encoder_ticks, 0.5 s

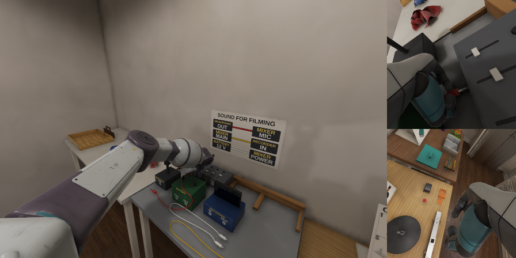R joints 147 65 -120 112 -88 106 -34, 613 -414 334, 6 25 -97, -24 -94 -25, 10, tips 24 37 133, 26 80 136, 9 54 93. L joints 110 43 -122 53 -97 72 -68, 834 593 11, 0 -17 -99, 12 -98 17, 0, tips 24 -43 133, 27 -70 136, 9 -55 78. Torso joints 486. Base. Head 40 18. Camera 184 60 675, 73 61 -31, 64 -77 0
3722,2782,687,3318,1047,3252,1661,10,24,37,133,26,80,136,9,54,93,3301,2539,660,2649,941,2873,1279,0,24,-43,133,27,-70,136,9,-55,78,486,0,0,2048,2502,2253

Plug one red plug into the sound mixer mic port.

3722,2782,686,3317,1047,3252,1660,10,24,37,133,26,80,135,9,54,92,3316,2546,661,2662,939,2887,1277,0,26,-58,125,30,-54,127,9,-55,78,486,0,0,2048,2502,2253
